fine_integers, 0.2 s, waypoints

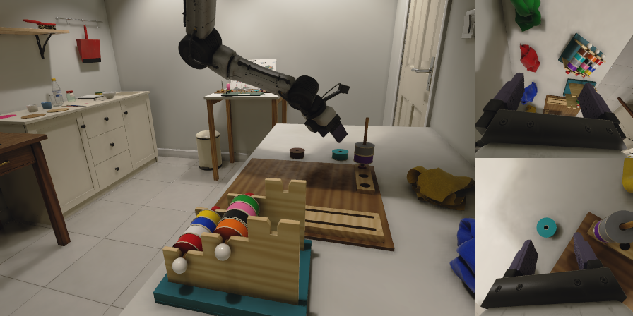R -258 -2 100, -41 49 -77, 76 65 1, 64. L 606 135 401, 0 0 -100, 0 -100 0, 94. Base. Camera 654 6 356, -88 -31 -35, -32 95 -6
-25759,-189,9953,-10426,-22574,-3857,6375,60644,13511,40133,31414,-1,-6,9400,0,0,0

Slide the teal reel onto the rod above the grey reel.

-29282,1638,7553,-9711,-22833,-3599,6375,60642,13547,40153,31417,0,-1,9400,-4,-2,0
